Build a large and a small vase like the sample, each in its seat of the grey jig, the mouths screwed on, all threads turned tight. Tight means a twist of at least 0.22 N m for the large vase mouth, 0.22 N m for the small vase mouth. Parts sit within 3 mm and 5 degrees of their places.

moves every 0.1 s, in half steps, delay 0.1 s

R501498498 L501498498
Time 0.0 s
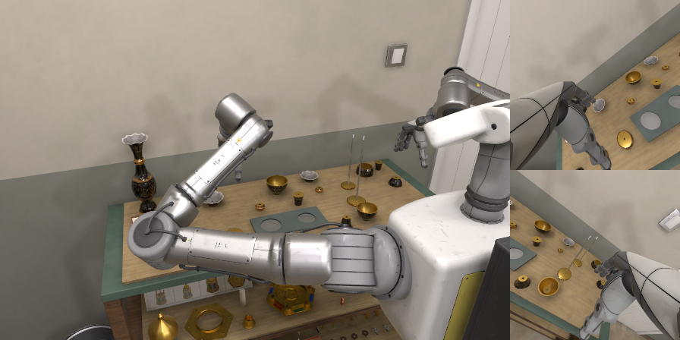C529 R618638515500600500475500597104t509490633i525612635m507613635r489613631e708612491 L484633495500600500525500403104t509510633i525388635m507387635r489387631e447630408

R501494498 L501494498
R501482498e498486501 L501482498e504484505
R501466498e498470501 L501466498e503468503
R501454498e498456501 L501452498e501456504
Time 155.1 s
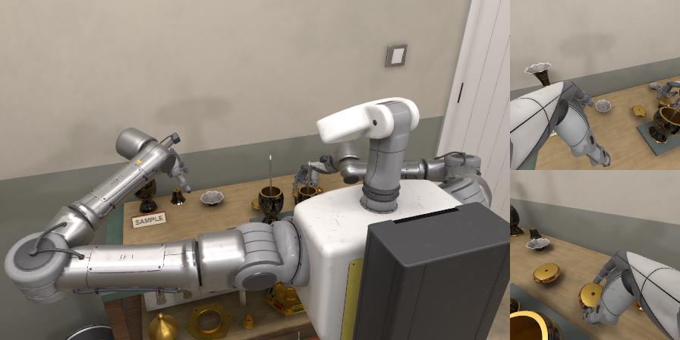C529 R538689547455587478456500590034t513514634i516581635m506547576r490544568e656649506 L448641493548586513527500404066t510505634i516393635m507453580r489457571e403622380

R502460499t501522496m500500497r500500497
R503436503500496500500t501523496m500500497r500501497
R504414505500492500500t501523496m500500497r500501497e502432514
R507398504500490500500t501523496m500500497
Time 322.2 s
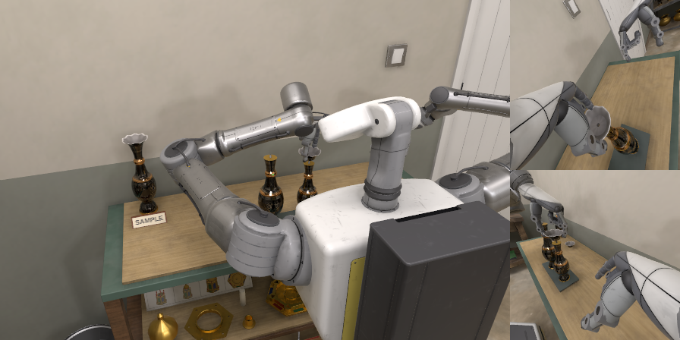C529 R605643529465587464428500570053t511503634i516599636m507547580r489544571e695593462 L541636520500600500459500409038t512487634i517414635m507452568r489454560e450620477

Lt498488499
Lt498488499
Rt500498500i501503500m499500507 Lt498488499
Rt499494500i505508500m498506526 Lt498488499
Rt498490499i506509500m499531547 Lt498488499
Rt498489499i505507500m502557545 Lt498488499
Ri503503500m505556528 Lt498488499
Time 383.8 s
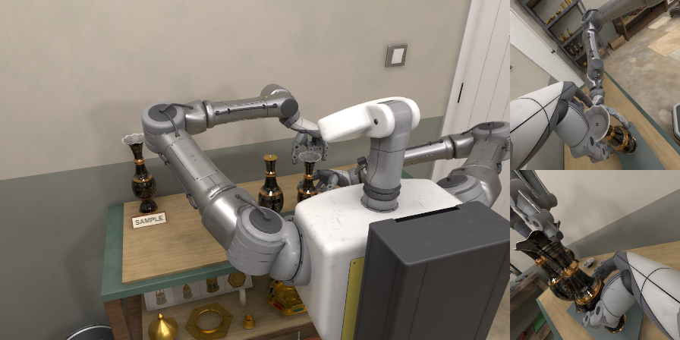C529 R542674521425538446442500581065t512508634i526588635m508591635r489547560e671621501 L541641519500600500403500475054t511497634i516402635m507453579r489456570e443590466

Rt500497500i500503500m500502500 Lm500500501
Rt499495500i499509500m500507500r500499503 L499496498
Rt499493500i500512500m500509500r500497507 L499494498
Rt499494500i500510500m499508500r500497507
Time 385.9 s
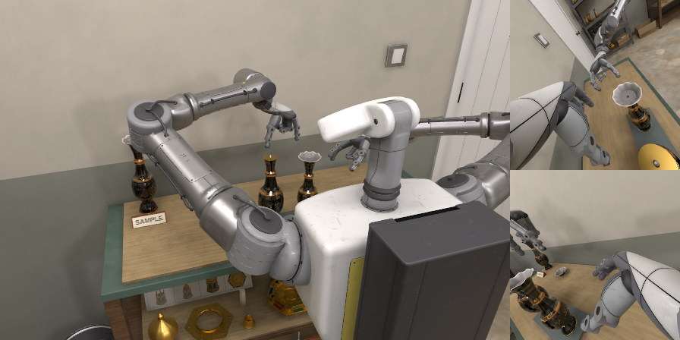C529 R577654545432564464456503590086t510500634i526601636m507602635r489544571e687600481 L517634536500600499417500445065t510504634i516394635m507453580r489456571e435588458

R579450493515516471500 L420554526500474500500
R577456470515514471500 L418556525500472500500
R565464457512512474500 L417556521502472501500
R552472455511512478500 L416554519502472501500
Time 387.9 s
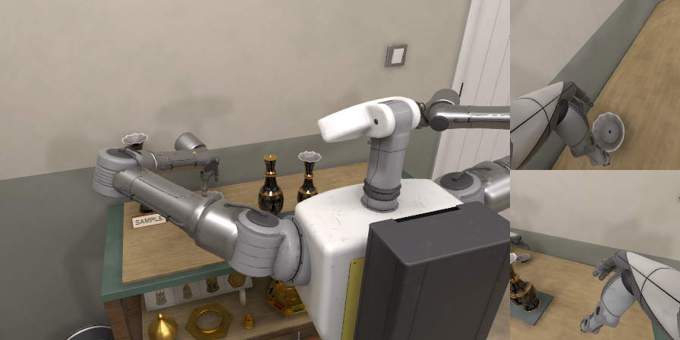C529 R602641537452587487473500596086t510500634i526601636m507602635r489544571e697592456 L457682549500600500475500403065t510504634i516394635m507453580r489456571e418610445

L499550498
L501548498
L501538498
L499526496t500497500i500503500
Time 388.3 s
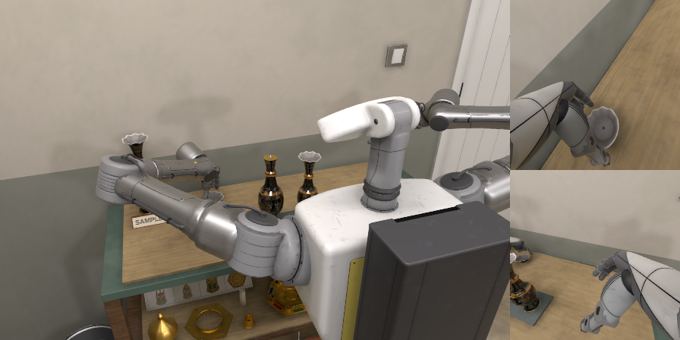C529 R602641537452587487473500596086t510500634i526601636m507602635r489544571e697592456 L457693549500600499475499403065t510504634i516394635m507453580r489456571e418616446

L499512498t501494500i500506500
L499504498i500506500
Lt501495500i500506500
Lt501494500i500506500
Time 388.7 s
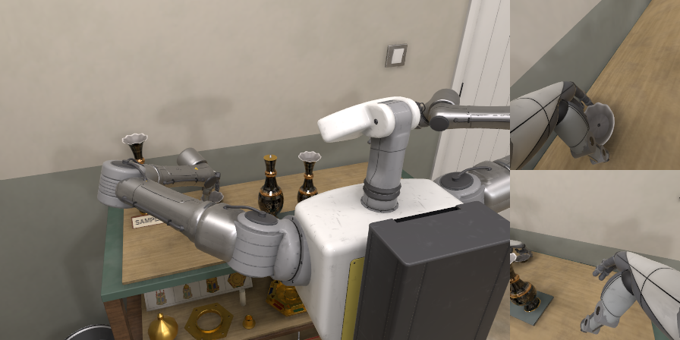C529 R602641537452587487473500596086t510500634i526601636m507602635r489544571e697592456 L457695549500600500475500403055t511498634i516401635m507453580r489456571e418617446

Lt501494500i500507500
Lt500499500i500502500
Lt500495501i500506501m500500499r500500499
L501498498t500490501i500510501m500500497r500500497
Lt501486500i501513500m500500496
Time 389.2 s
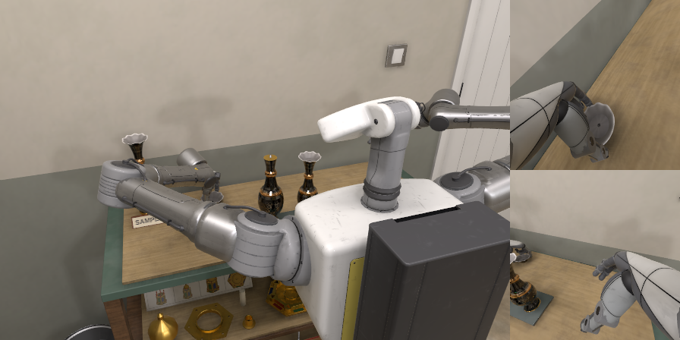C529 R602641537452587487473500596086t510500634i526601636m507602635r489544571e697592456 L457695549500600500475500403051t511496634i516404635m507453580r489456571e418618446

Lt500487500i501512500r500500497
Lt500487500m500500497r500500497
L499498498t500488500m500500497r500500497
L499496498t500488500m500500497r500500497
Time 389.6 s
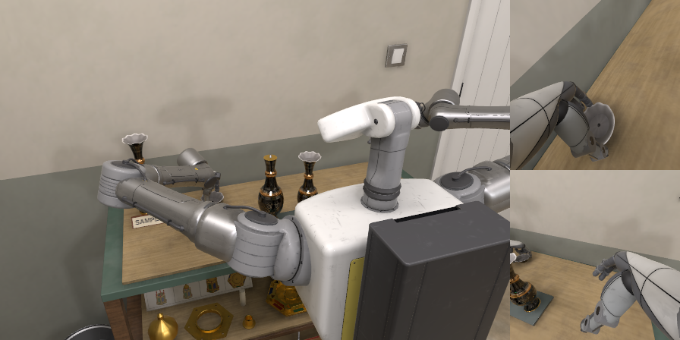C529 R602641537452587487473500596086t510500634i526601636m507602635r489544571e697592456 L457696549500600500475500403049t511495634i516406635m507453574r489456566e418618446

L499482498t500488500m500500497r500499497
L501462498t500488500m500500497r500499497
L505442495500496500500t500488500m500500497r500499497
L512426492500494500500t500488500m500500497e500460494
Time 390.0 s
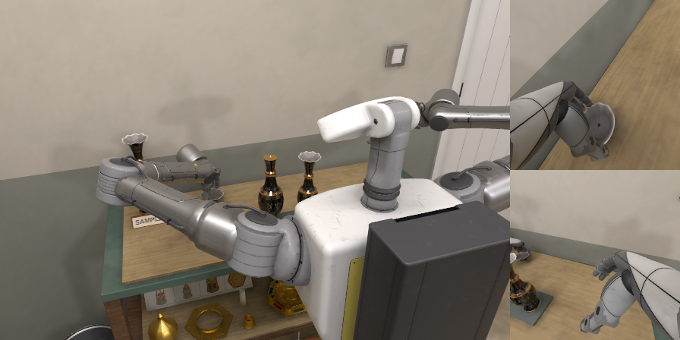C529 R602641537452587487473500596086t510500634i526601636m507602635r489544571e697592456 L457690549500600500475500403049t511495634i516406635m507453571r489455563e418616446

L526414489500492500500t500488500m500499497r500499498e502454493
L539410483500490500500t500488500e505452495
L547410481500490500500t500488500r499498499e508454498
L553412481500492500500t500488500e511454501
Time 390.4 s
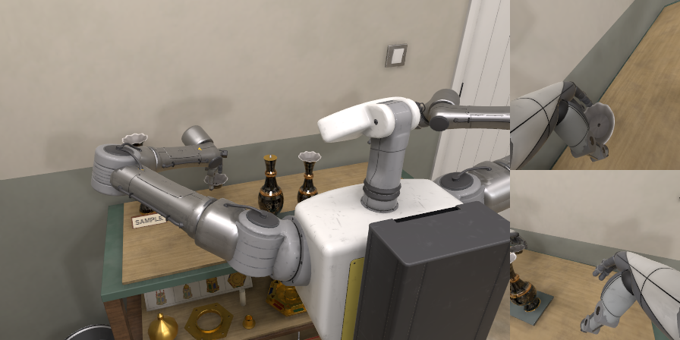C529 R602641537452587487473500596086t510500634i526601636m507602635r489544571e697592456 L465670546500600501483501401050t511495634i516406635m507452568r489454560e418604443

L554414479500492500500t500488500e513454503
L553414475498490501500t500488500
L555416472498490499500t500488500
L556416470499492498500t500488500
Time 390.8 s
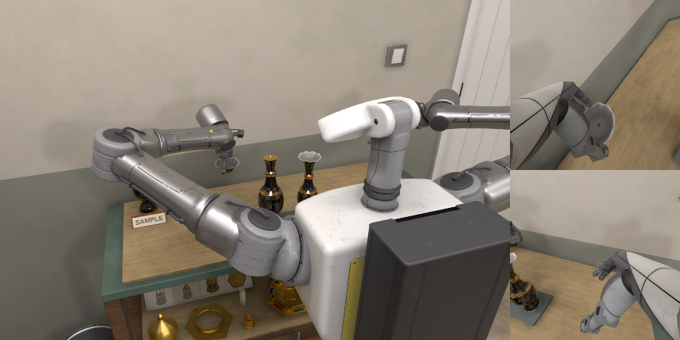C529 R602641537452587487473500596086t510500634i526601636m507602635r489544571e697592456 L477652541500600500490500400050t511495634i516406635m507452568r488453560e421594443

L555418466500492500500t500488500
L554420464498490501500t500488500e524450504
L555424460498490501500t500488500e526448503
L558426453498492501500t500488500e525450499
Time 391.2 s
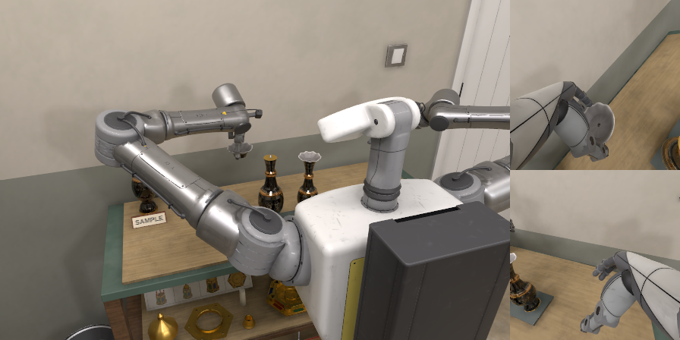C529 R602641537452587487473500596086t510500634i526601636m507602635r489544571e697592456 L489635534500600500497500400050t511495634i516406635m507452568r488453560e425583443

L558430449500492500500t500488500e525452499
L557436445500490500500t500488500
L558446438498490501500t500488500
L559458434498492499500t500488500
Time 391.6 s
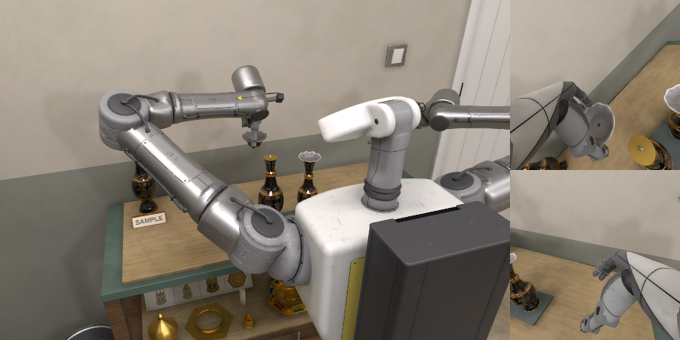C529 R603641537452587487473500596086t510500634i526601636m507602635r489544571e697592456 L500623524500600501504501400050t511495634i516406635m507452568r488453560e429576442

L551482436498494499500t500488500
L539504446498494501500t500488500
L522522467498494501500t500488500
L510528485t500488500e505502509
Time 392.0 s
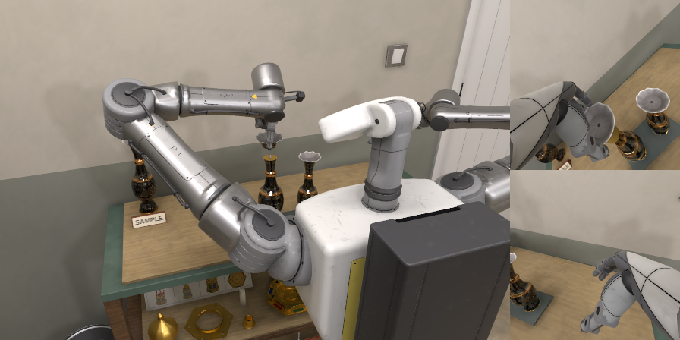C529 R603641537452587487473500596086t510500634i526601636m507602635r489544571e697592456 L510620512500600501509501400050t511495634i516406635m507452568r488453560e433570442

L502520493t500488500
Lt500488500
L499498496t500488500
Lt500488500
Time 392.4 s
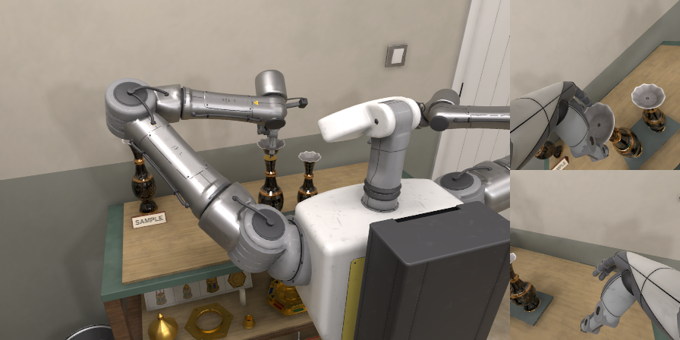C529 R602641537452587487473500596086t510500634i526601636m507602635r489544571e697592456 L511624511500600500510500400050t511495634i516406635m507452568r488453560e433570443

R495498497t500498500i500503500m500502500 Lt500488500
R479502500497494503500t499495500i500506500m500506500 Lt500488500
R461506502493486506500t499494500i500506500m500506500 Lt500488500
R438512507489478507500 Lt500488500
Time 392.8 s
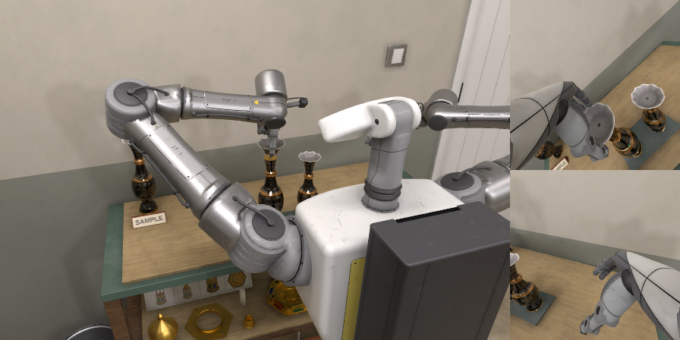C529 R600642537451586484470501595094t510496634i526606636m507606635r489544571e697592458 L511624511500600500510500400050t511495634i516406635m507452568r488453560e433570443

R420516512488474510500m500502500 Lt500488500
R411518514487472512500 Lt500488500
R409518515487470512500e442514597 Lt500488500
R409518515487468512500 Lt500488500
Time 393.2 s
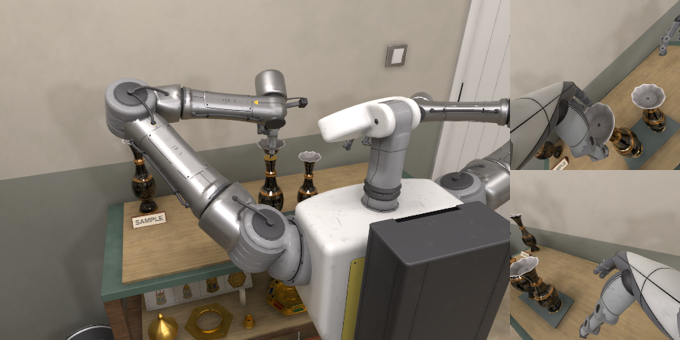C529 R583645540450579465451507587099t509493634i526608636m507609635r489544571e689595475 L511624511500600500510500400050t511495634i516406635m507452568r488453560e433570443

R407516517487468512500 Lt500488500
R407518517487470512500 Lt500488500
R407518515487470512500 Lt500488500
R406516513487470512500 Lt500488500
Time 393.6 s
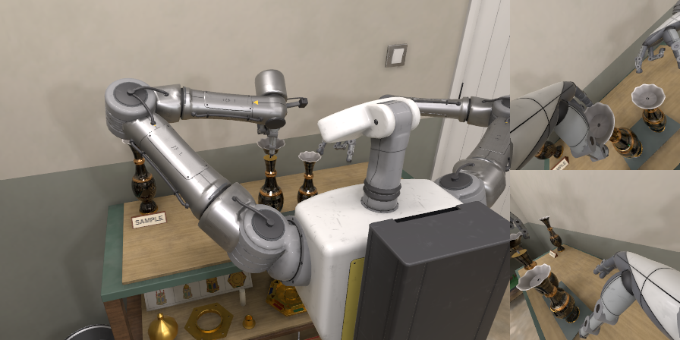C529 R560650543455569443428510569099t509493634i526608636m507609635r489544571e670604500 L511624511500600500510500400050t511495634i516406635m507452568r488453560e433570442

R404516512487470512500 Lt500488500
R405516508485470512500e392556569 Lt500488500
R404518504485470512500 Lt500488500
R404516497487470512500 Lt500488500
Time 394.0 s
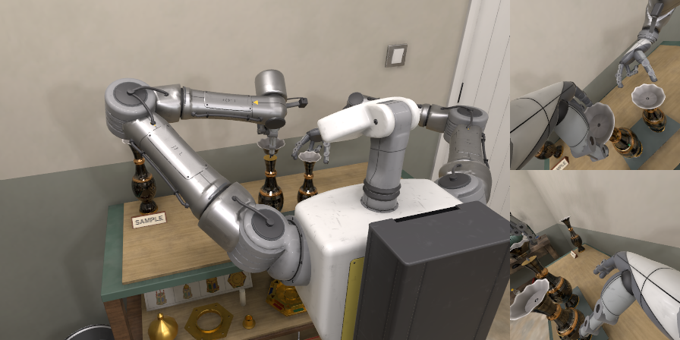C529 R542653545463559428415510552099t509493634i526608636m507609635r489544571e654613512 L511624511500600500510500400050t511495634i516406635m507452568r488453560e433570442

R404518489487470512500 Lt500488500
R409518477487470512500e375570528 Lt500488500
R412522466486470510500 Lt500488500
R425524452486470510500e390560506 Lt501488500
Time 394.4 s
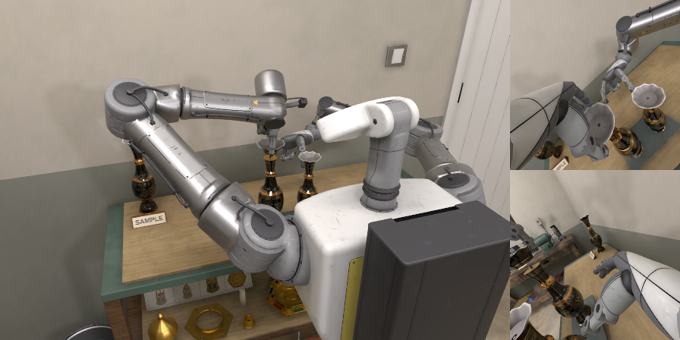C529 R522657542477548415405506529099t509493634i526608636m507609635r489544571e628627520 L510624511500600500510500400050t511495634i516406635m507452568r488453560e433570442

R438524440487472512500e412564495
R460524436488478510500
R481522439491484507500
R493520444495490505500
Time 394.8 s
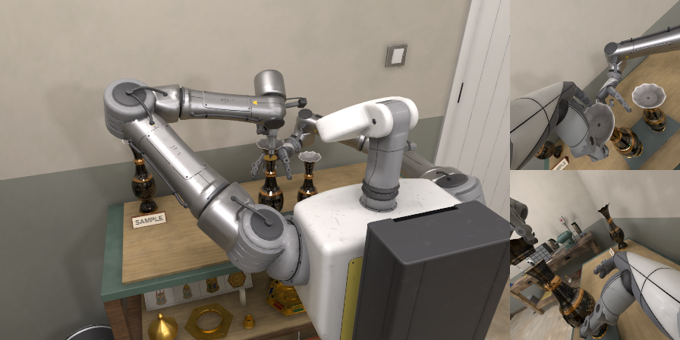C529 R511662530491539408401501510099t509493634i526608636m507609635r489544571e610639521 L510624511500600500510500400050t511495634i516406635m507452568r488453560e433569442

R497518445
R498518447500500500500
R498518449e522512496
R498516455
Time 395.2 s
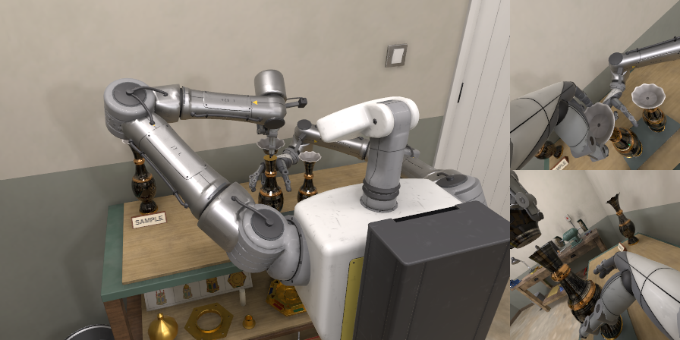C529 R510666518493537407400500507099t509493634i526608636m507609635r489544571e613645519 L510624511500600500510500400050t511495634i516406635m507452568r488453560e433570442

R499512467
R501506481
hold
hold
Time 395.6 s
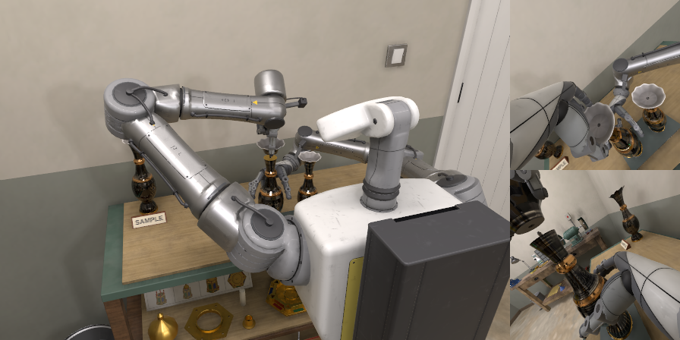C529 R510669512493537407400500507099t509493634i526608636m507609635r489544571e616647519 L510624511500600500510500400050t511495634i516406635m507452568r488453560e433570442

hold
Rt501503500i500497500m500497500
Rt501504500i500496500m500495500
Rt501504500i500496500
Rt501504500i500496500m500495500
Rt501504500i500496500m500495500
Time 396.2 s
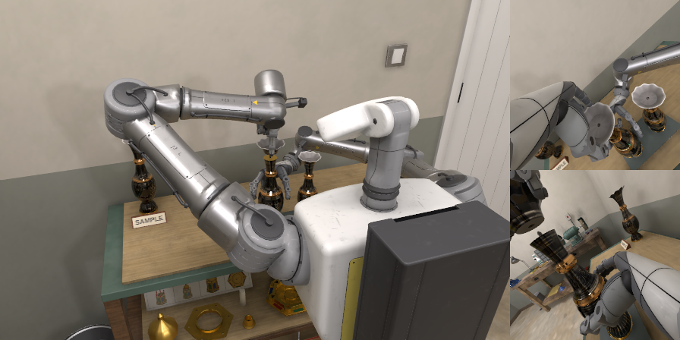C529 R510669512493537407400500507091t510497634i526604636m507604635r489544571e616647519 L510624511500600500510500400050t511495634i516406635m507452568r488453560e433569442

Rt501504500i500496500m500495500
Rt501504500i500496500m500495500
Rt501504500i500496500m500495500
Rt501504500i500496500m501500500
Rt500499500i500496500m500501500
